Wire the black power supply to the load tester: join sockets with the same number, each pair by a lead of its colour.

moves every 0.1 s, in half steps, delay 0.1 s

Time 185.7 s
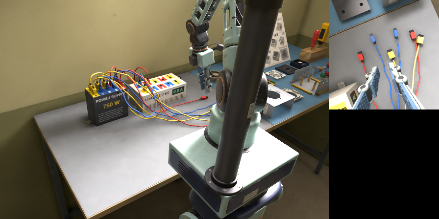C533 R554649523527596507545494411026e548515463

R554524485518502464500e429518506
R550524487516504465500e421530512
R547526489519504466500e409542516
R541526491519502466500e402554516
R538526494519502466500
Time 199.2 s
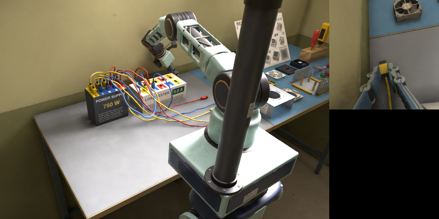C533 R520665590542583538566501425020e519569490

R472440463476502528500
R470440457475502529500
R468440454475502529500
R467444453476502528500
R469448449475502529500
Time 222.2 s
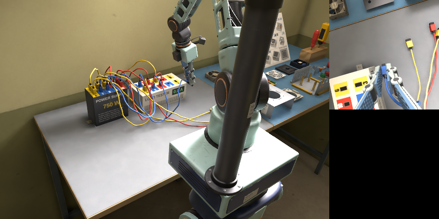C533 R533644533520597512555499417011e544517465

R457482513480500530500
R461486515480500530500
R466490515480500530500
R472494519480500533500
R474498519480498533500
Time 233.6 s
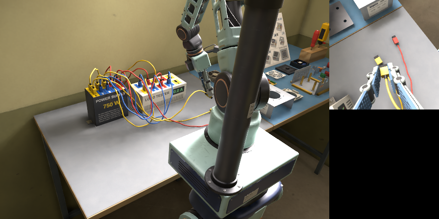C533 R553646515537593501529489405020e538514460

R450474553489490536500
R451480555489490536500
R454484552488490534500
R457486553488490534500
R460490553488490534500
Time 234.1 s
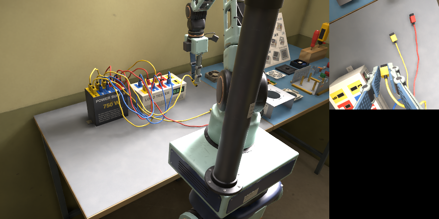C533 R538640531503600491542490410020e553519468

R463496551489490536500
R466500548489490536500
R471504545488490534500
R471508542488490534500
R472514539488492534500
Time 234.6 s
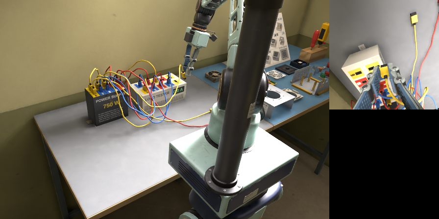C533 R530640544473594479553496415020e564535482

R474518535490492533500
R477522522494494522500
R482520509497498510500
R487512500500500503500
hold
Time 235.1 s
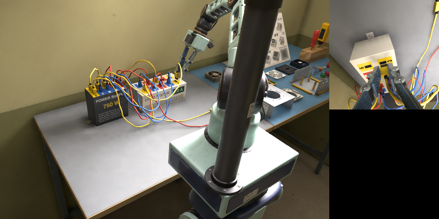C533 R524644549459587472557501418020e567549489

hold
hold
hold
hold
R498506501498500501500
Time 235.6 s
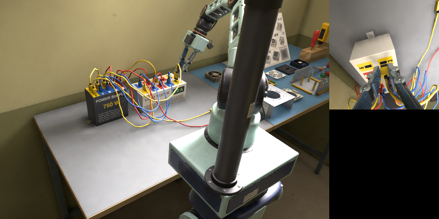C533 R524644549459587473557501418020e567549489

R498512501497500500500
R498512501
R500508500
R500508500
R500510500
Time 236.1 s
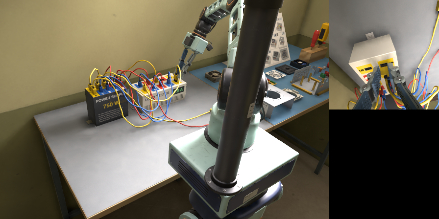C533 R524647550459587471557500418020e567551490

R500510500
R500510500
R500510500
hold
hold
R500518500
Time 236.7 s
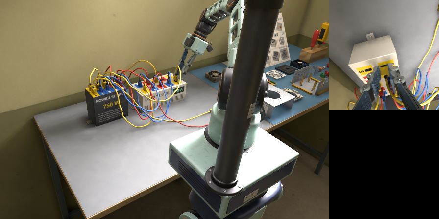C533 R524647550458586471557500418020e567552491

R500524500502500496500
R500528500
R497534500
hold
R500524500
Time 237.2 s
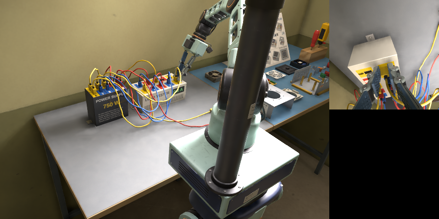C533 R524649550459587472557501418020e567553491

R500514500500500497500
R501502502499500498500
R500498500
R500496500
R500496500500500500500
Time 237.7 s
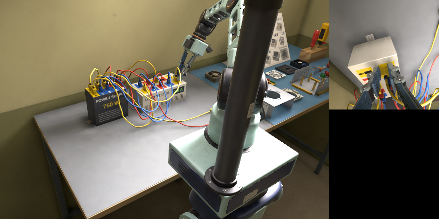C533 R524649550459587472557500418020e567552491

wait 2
R501498502500500500510
R501498502500500500507
R505496504
R510492507
R520482513
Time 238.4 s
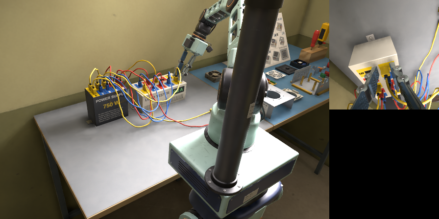C533 R524649550459587472557500418030e567552491

R525474513
R529470498506500491500
R527470479512502479503
R524474462517502472500
R521482452517502470500
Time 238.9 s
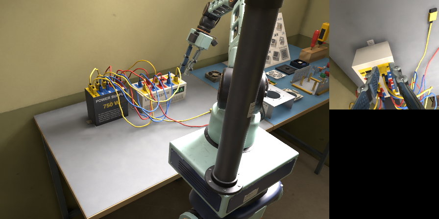C533 R531641549468592477556499417030e566539484

R523488445519504468500
R525490441519502468500
R530494437517502470500
R531498434517502470500
R533502435516502468500
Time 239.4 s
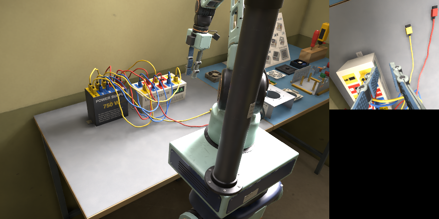C533 R537639535492599493554498416030e559520469

R537506437516502468500
R541510439516504468500
R544514442519504468500
R546518448519504468500
R547522449516502468500
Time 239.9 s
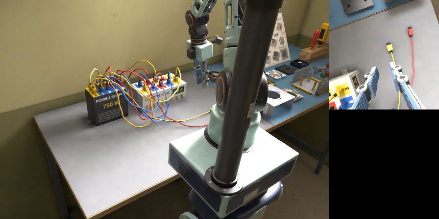C533 R548641518521597510551497414030e547509453

R549524455516504468500
R551528461517504470500
R551532469519504468500
R552534473517504467500
R550536480517504467500
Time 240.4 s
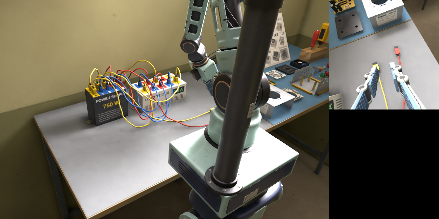C533 R563648506551583525547498412030e527512452

R548540484519504468500e407570543
R546540491519504468500
R545542493519502468500
R540544497517502472500
R537546499515504476500
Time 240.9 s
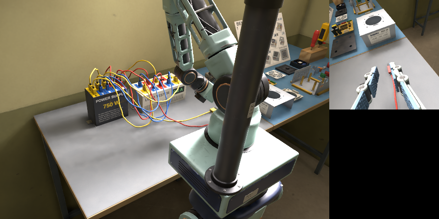C533 R574658503571562534545499411030e507530461

R526540501509502486500
R513530500504500495500
R504516499
hold
hold
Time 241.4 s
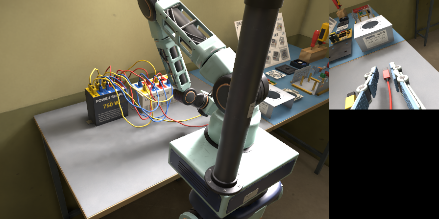C533 R580666503578550538543500410030e497549468

R500500500
R501502502500500500496
R504510502500498500500
R506518501
R504522499500498500500
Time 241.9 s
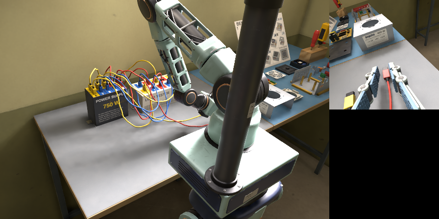C533 R580668503578550538544500410026e497550469

R501522502
R500520500
R500516500
hold
hold
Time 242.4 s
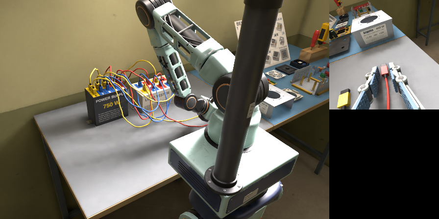C533 R581672503578549539545500411026e496555471

R500506500498500501490
R502506499498500501490
R502506499500500503490
R502506499500500503481
hold
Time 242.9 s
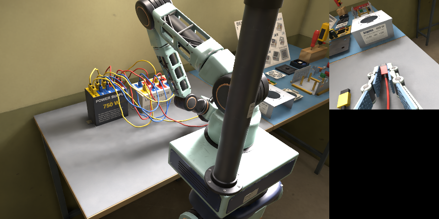C533 R581672503577550539545500411016e496556471

hold
hold
R500506500
hold
hold
R490486510
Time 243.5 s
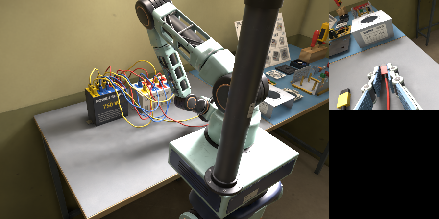C533 R581672503578549539545500411015e496556471

R478468521498500504500
R464452535493500510500
R454452545487498520500
R453456548485498526500
R455460547483496530500
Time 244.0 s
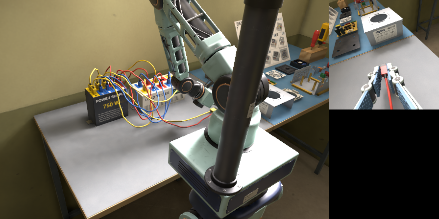C533 R572663511571560536545499411015e503540467

R455462547481496532500
R455462549481496532500
R451462552481496532500
R451462552481496532500
R449462551481496532500
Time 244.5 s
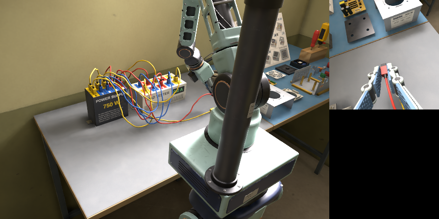C533 R560653524549583525548498412015e528519463

R447462553481496532500
R444462552481496532500
R445464549481496534500
R443468548481496534500
R442470546483496533500
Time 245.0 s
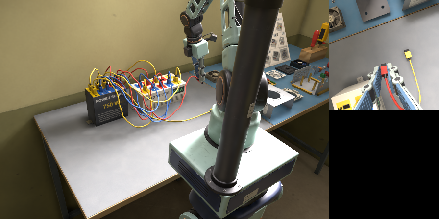C533 R545642538521597510551498414015e548517466

R443474543481496532500
R443476541480496533500
R447482535480496533500
R447486533483496533500
R446492528483496533500
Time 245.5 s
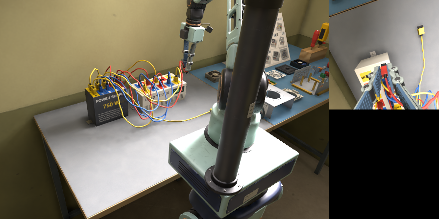C533 R529635550488599491555499416015e560531479

R447500523483498533500
R446510515481498532500
R446518508483498530500
R447530500487498525500
R454538492490498517500
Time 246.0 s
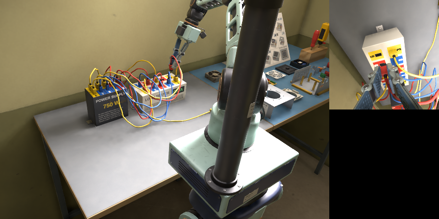C533 R515637554463590477557502418015e563547489

R463536488494500509500
R474528489
R488514494
R498506497
hold
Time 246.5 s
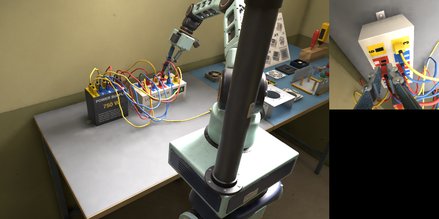C533 R508644552458587473557502418015e562554492

hold
hold
R500506500
R500512500499498498500
R500512500
R500510500
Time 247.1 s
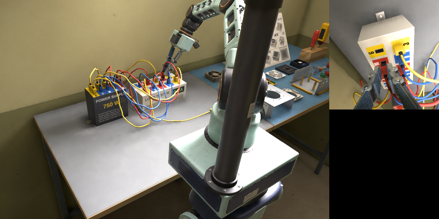C533 R508646552458587473557502418015e561555493

R500512500
R500514500
R500518500
R500524500502500499500
R500528500
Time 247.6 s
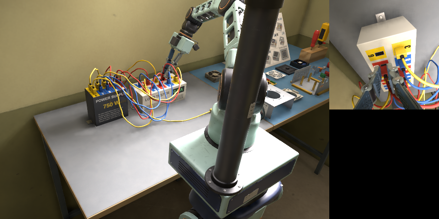C533 R508648552458587473558502418015e562557493

R500530500502500496500
hold
hold
R500514500500500497500
R500504500
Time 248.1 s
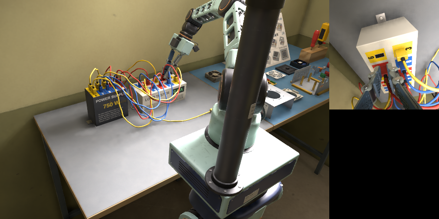C533 R508649552458587473558502418015e561557493

R500498500500500500500
R500496500
hold
hold
R500498500500500500510
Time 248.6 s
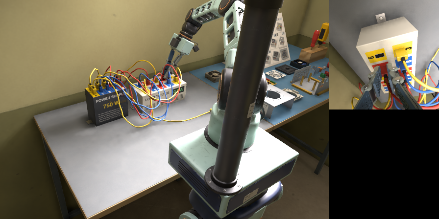C533 R508649552458587473557502418015e562556493

R501498502500500500507
R505496504
R510490507
R520482513
R528474517502500499511
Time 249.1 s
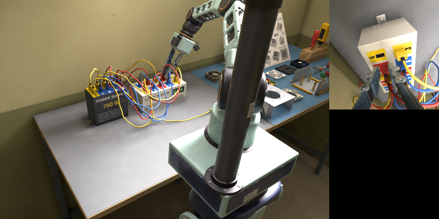C533 R509648553458587473558502418023e562556493

R542464519502500496500
R552456519506500491500
R556460505512500483500
R553470490518500474500
R549484478520502470500
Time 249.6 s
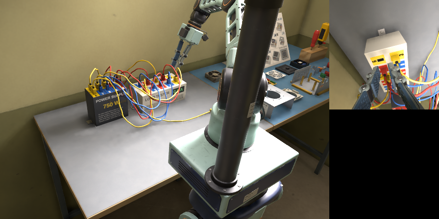C533 R522638556467592479558502418023e564545488

R544496469520502470500
R544504462520500470500
R539510458520500470500
R537516452520500470500
R535520451520500470500
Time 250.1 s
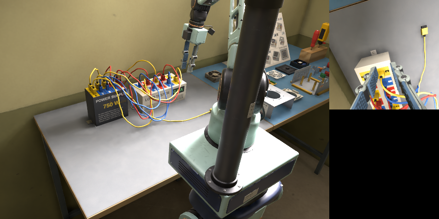C533 R534638547494600498557502418034e559524473

R537524449519500468500
R536528448519502468500
R533530450519502468500
R532530453520500470500
R532532456520500470500
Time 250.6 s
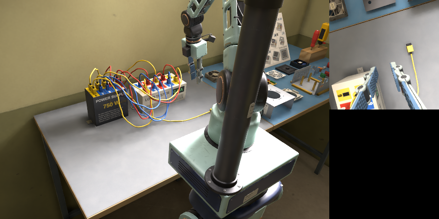C533 R543644534520597514557501418034e548516464

R531532459519502468500
R529532463519502468500
R529532465521502469500e401528492
R527532469521502469500e399542496
R526532475519502468500e394556500
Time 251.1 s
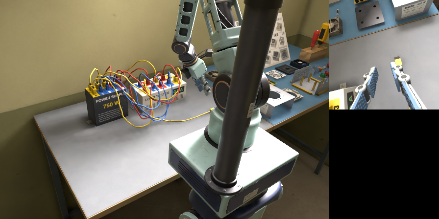C533 R552653522547582533556501417034e520520459

R524530482519502468500e396566501
R521530484521502469500e402578504
R520532487523500470500
R518534491521500472500
R516534495514502479500
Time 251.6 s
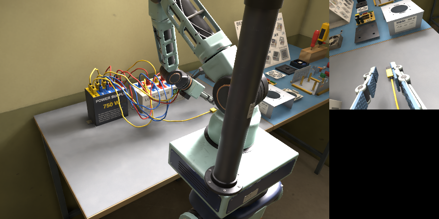C533 R558661518568557546556500417034e494542460

R509530498
R504518499502500499500
hold
hold
hold
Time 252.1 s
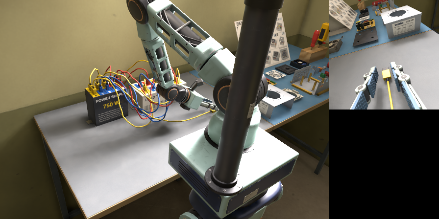C533 R560667518572550548556500417034e491549461

hold
hold
R504510502500498500496
R507522502
R506526501500498500500
R501522502
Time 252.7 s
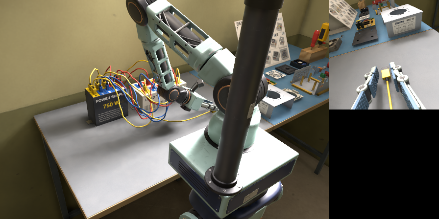C533 R561669518571550549557500418030e489552462

R500518500
R500514500
R500508500
hold
R500508500498500501490
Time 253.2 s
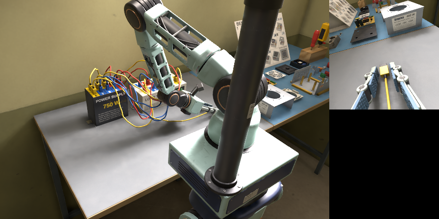C533 R561672518571550549557500418030e489555463

R500508500498500501490
R500508500498500501490
R500508500498500501476
hold
hold
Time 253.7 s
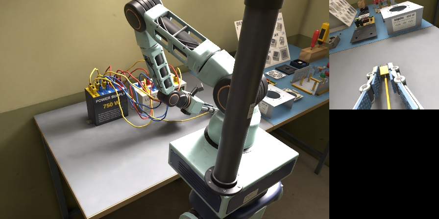C533 R561672518572549549557500418020e488555463

hold
hold
hold
hold
R491484504494498509500
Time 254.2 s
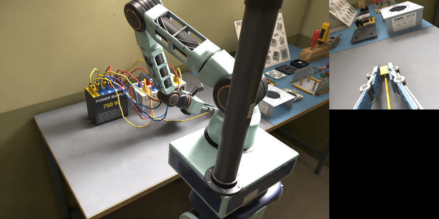C533 R561672518572549549557500418020e488555463

R483462508489498518500
R480444513482500523500
R475446516479502528500
R468448521479500531500
R467448525480500530500
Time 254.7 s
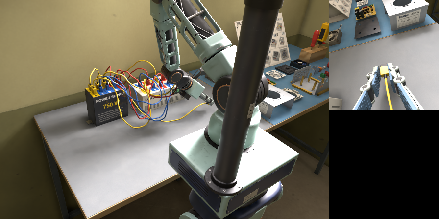C533 R555661521560569541557500418020e502534461

R463446531479500528500
R461448535477498530500
R462452536479498531500
R461454537479500531500
R460458540479500531500
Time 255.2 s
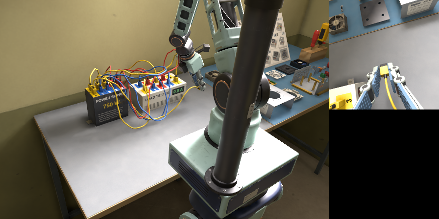C533 R545648529537589526557500418020e531516460

R459460541479498531500
R460466543479498531500
R461470545479500531500
R464476545479500531500
R465480544479498531500
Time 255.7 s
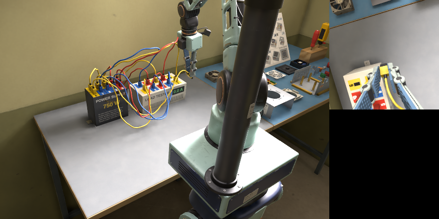C533 R534637542507600505557501418020e552520469

R470488543479498531500
R470494543479500531500
R473498541479500531500
R473502538480500530500
R475510534481500532500
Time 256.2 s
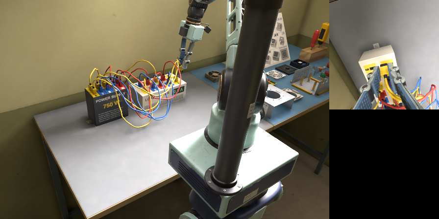C533 R526635554478596485558501418020e561538484

R476518528480500530500
R474528522481500527500
R469538516485502524500
R471536505491502514500
R480526497
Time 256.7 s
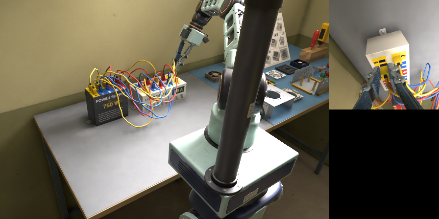C533 R518643559457586471557501418020e563561494

R489514496
hold
hold
hold
hold
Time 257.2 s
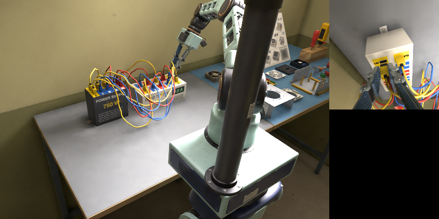C533 R517644558457586472557502418020e562561495

hold
hold
hold
hold
hold
